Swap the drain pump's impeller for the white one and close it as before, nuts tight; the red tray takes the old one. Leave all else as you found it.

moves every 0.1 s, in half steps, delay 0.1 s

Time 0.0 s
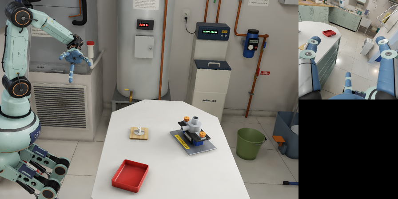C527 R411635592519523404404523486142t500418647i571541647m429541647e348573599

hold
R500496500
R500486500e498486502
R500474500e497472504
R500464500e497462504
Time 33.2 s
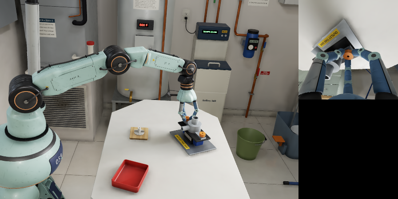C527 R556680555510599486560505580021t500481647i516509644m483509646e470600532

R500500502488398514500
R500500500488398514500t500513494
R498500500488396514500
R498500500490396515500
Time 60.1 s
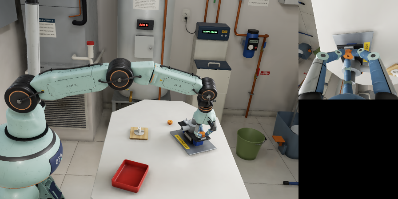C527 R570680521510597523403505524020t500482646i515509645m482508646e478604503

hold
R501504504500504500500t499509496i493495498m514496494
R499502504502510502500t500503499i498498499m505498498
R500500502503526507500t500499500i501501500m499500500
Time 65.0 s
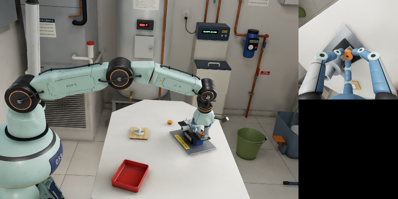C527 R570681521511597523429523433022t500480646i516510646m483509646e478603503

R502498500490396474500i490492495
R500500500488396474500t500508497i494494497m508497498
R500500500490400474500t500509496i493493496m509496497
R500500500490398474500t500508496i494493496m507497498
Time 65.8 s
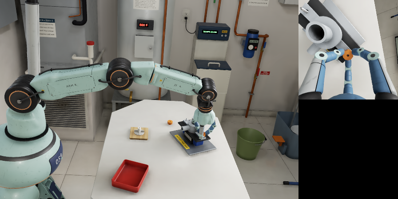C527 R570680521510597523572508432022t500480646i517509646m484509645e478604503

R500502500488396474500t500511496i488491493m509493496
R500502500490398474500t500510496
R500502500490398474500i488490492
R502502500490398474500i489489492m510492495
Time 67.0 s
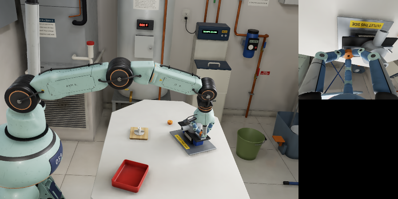C527 R570680521510597523492478597022t500482645i516511646m482510647e478603503

R502504500490398474500
R502504500490396474500i491488494m513492492
R502504500490398474500
R502504500489406476500i493489495m513493493
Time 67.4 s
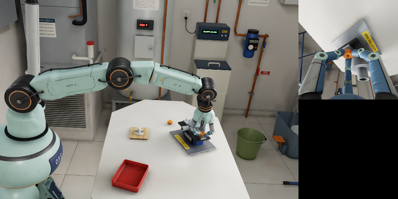C527 R570680521510597523423493564021t500481646i514510645m483509647e478603503

R504504499492440485500
hold
R504504501t500511495i494490497m512493494
hold
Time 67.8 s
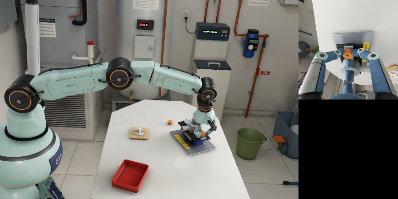C527 R569680521510597522403505523021t500480646i515509644m483509646e478603503

Rt500509497i495493498m509495496
R502504498502504500500t500503499i498497499m503498499
R502502498502510500500t500499500i501500500m499501500
R502500500503524505500t500497500i503501500m498501500
R502496500505542511500i503501500m498501499
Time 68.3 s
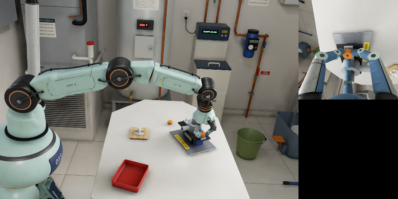C527 R569680521510597523403504526023t500480647i515509644m482510647e477603503

R502496500508570517500
R500498500511592522500m499500500
R500498500511602524500
R500498500510604526500
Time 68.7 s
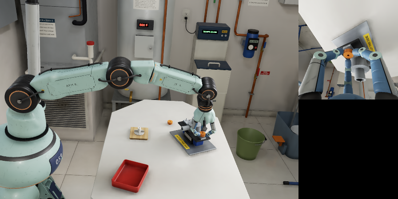C527 R570679521510597523428491568028t500477647i518510644m480511646e477602503

R502500500510604526500
R500502500511602524500t500499500m499501500
R500500500513604524500i501501501
R500498500512602526500
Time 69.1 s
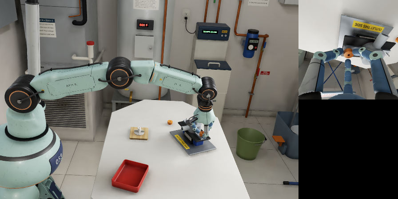C527 R570679521511597522500477597029t500477647i518510644m479511647e477602503

R500500500512602526500
R500502500510604526500t500499500i501501501
R500500500510604526500i502501501
R500500500513602524500
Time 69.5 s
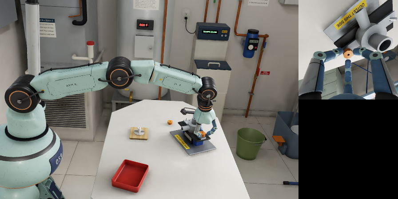C527 R570679521510597523572477565031t500476647i519511646m479512647e477603503

R500500500513604524500
R500500500510604526500
R500500500510604526500
R500500500512604526500
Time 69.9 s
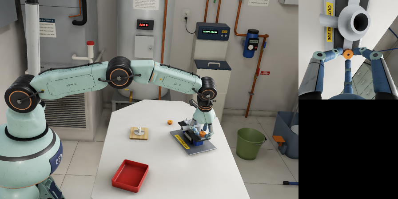C527 R570679521511597523599491492033t500475647i521512646m479512647e477603503

R500500500513604524500
R500502500511602524500
R500500500510602526500
R500500500512604526500
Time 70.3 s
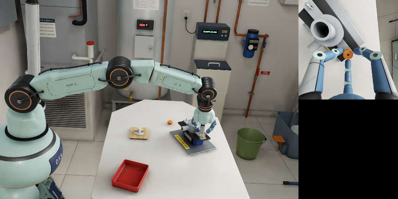C527 R570679521511597523564511424033t500475647i521512646m479512647e477602503

R500500500513604524500
R500500500511604524500
R500500500510604526500
R500500500512602526500
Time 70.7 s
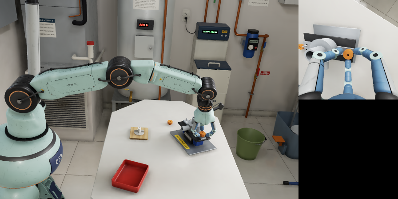C527 R570679521511597523479525405033t500475647i521512646m479512647e477603503

R500500500512602526500
R500502500510602526500
R500504500511602524500
R500504500511598524500
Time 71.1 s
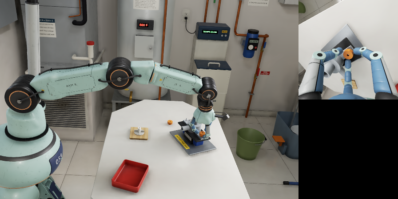C527 R570679521510597523421522443033t500475647i521512646m479512647e478603503

R500502500506560515500
R500502500501520504500
hold
hold
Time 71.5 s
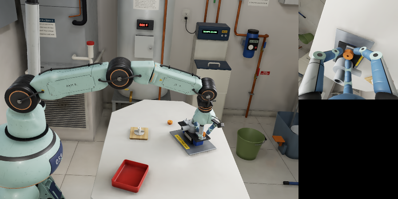C527 R570680521511597523402514486033t500475647i521512646m479512647e477603503

R500502500t500506500i497498500m504498500
R500504500500498500500
Rt500506500i496498500m504498500
R500502500500496500500t500500499i496498500m505498500
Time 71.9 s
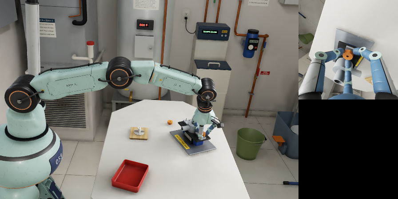C527 R570680521511597523402514486027t500479647i519511646m481510647e477603503

R500502500498492498500t500500499i496498500m501500500
R500502500499486496500t500503499i499499500m502499499
R500500500497470493500t500508498i495497498m507496497
R500500500493452489500t500511496i492495495m511494494
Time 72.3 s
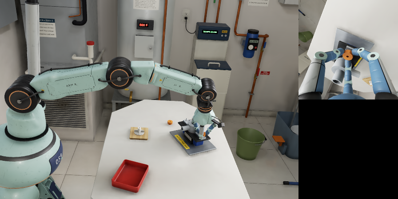C527 R570681521511597523403516479025t500479647i516510647m482510647e477603503

R500500500492428483500i492494495m511495495
R500500500491408477500
R500500500490400474500t500510496i492494496
R498500500488396474500
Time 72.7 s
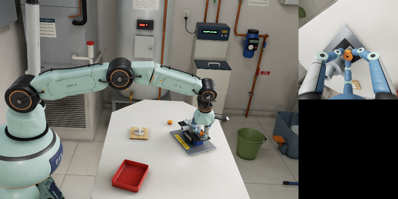C527 R570681521511597523429524434022t500480647i516509646m483509646e478603503

R500500500487398476500t500512495i490494495m511495495
R500500498489398476500i489494494m511494496
R500500498490398474500t500513494i488493493m511494495
R500500498490398474500i487493493
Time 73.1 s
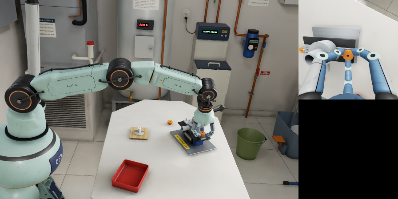C527 R570681521510597523511522403022t500480647i517509646m484509645e478603503

R500500498490396474500
R500500498490398474500
R500500498490398474500
R500500498490398474500i485492492m509493496
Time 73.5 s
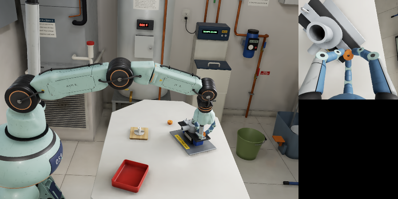C527 R570680521510597523572509431022t500481647i517509647m485509645e478603503

R502500498490398474500
R502502498490398474500
R502502498490396474500
R502502498490398474500t500511496i485490491m511493495
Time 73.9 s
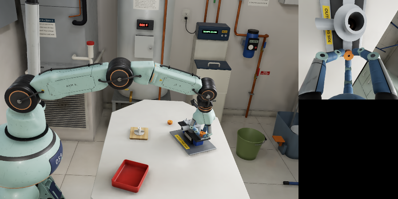C527 R570680521510597523599489501022t500482646i517510647m484509646e478603503

R502502498490398474500
R502502498490398474500m513492494
R504502499490398474500
R504502501490398474500
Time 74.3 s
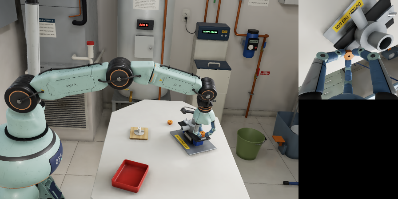C527 R569680521510597523566477571021t500483646i516510647m483510647e478603503

R504502501490398472500t500508497i486490491m514491492
R502502500490398472500
R502502502490396474500
R504502503490398474500
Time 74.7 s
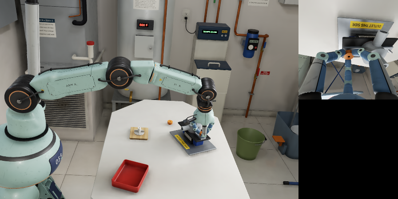C527 R569680521510597523493478597021t500483645i515510645m481510648e477602503

R502502502490398474500i489491494m517493492
R502502502490398474500
R502502502490398474500
R502502502491404477500i490492495m518494490
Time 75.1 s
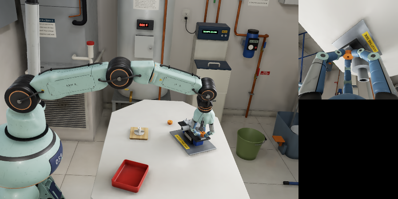C527 R570680521510597522424493564021t500482646i514510644m481509648e478603503

R500502502494442485500
R500502502499480494500i491493496
Rm517495492
hold
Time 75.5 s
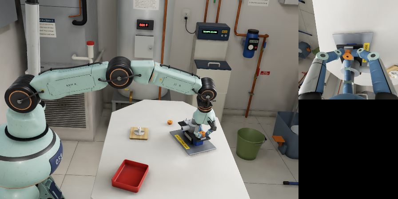C527 R570680521511597522403505523021t500481647i514508644m481508647e477602503

Rt500508496i493496497m513496494
R502500502502504500500t500503499i498499499m505499498
R502498502502510502500t500499500i501500500m499501500
R500496502503524507500t500497500i502501501m497501500
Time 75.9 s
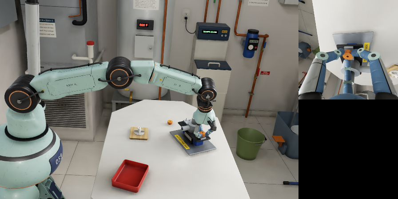C527 R570680521511597523403505525022t500481647i515508643m481509647e477603503

R500494502505542509500t500496500i503502501m496501500
R500496500508568515500i502502500
R500498500511590522500m498501500
R500500500512600526500t500498500i500501500
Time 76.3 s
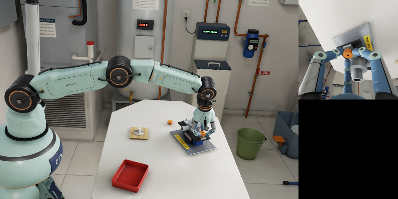C527 R570679521511597523421495561030t500477647i518510644m477510647e477602503

R502500500512604526500i500501501m501501499
R500500500510604526500i502501502
R500500500510604526500i502501502m501501500
R500500500510604526500
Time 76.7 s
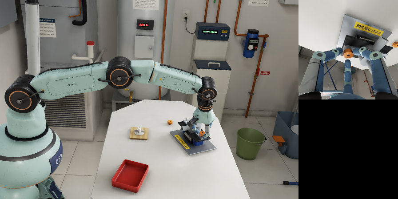C527 R570679521510597523500477597032t500475647i520511646m478511647e477603503

R500500500513604524500
R500500500513604524500m501501500
R500500500510602526500i500501500
R500500500510602526500
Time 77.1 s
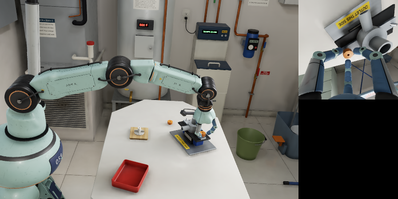C527 R570679521511597523572477565033t500475647i521512646m479512647e477602503

R500500500513602524500
R500500500513604524500i501500500
R500500498512606526500
R500500500510602526500
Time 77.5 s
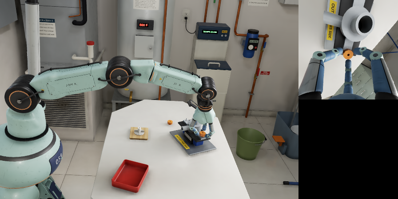C527 R570679521511597523599488502033t500475647i521512646m479513647e477602503

R500500500510602526500
R500500500513604524500
R500500500513604524500
R500500500510604526500
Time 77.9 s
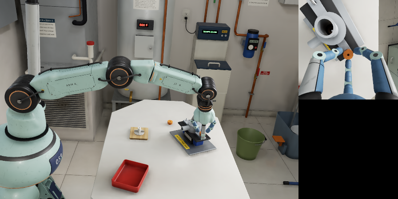C527 R570679521511597523571509430034t500475647i521512646m479513647e477602503

R500500500510602526500
R500500500512604526500
R500500500513602524500
R500500500511604524500
